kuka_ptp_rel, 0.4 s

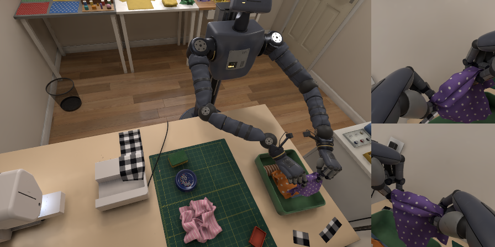R joints 60 7 -60 62 2 -34 64, 781 35 906, 54 30 -78, 81 8 59, 0, tips 17 58 120, 15 72 125, 6 45 63, -10 43 56, -22 42 51. L joints 64 29 -65 62 56 -15 24, 797 131 915, 50 -41 -77, -79 16 -59, 0, tips 7 -40 125, 17 -50 125, 6 -45 62, -10 -43 56, -22 -42 51. Torso joints 629. Base. Camera 874 -573 1677, -54 23 -81, 28 96 8

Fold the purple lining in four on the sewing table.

R: PTP_REL {A1 -0.13, A2 1.96, A3 0.08, A4 5.86, A5 2.87, A6 -4.89, A7 -1.10}
L: PTP_REL {A1 -1.52, A2 1.99, A3 3.10, A4 5.89, A5 -4.01, A6 -4.75, A7 4.33}
L: SET_thumb({thumb_x 0.3, thumb_y -1.3, thumb_z -1.0})
L: SET_index({index_x 0.4, index_y 1.1, index_z -0.9})
